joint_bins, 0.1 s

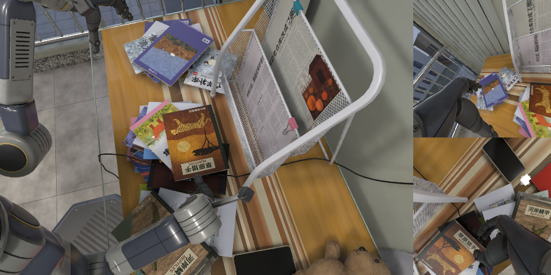R joints 94 12 -53 112 34 -111 102, 368 -340 125, 58 63 -52, -27 -45 -85, 29, tips 15 24 125, 24 69 125, 6 69 125, -10 40 66, -21 39 59. L joints -62 72 41 88 -59 -98 -4, 519 -22 367, 0 0 -100, -100 0 0, 96, tips 15 12 123, 21 -106 124, 4 -106 125, -13 -107 122, -28 -104 102. Torso joints 562. Camera 216 -481 851, 34 25 -91, 52 -85 -4

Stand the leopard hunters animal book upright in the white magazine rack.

127 123 130 126 126 131 135 78 128 128 128 128 128 128 128 128 128 128 128 128 128 128 128 128 128 128 128 128 128 128 255 128 128 128 128 128 128 128 128 128 128 128 128 128 128 128 128
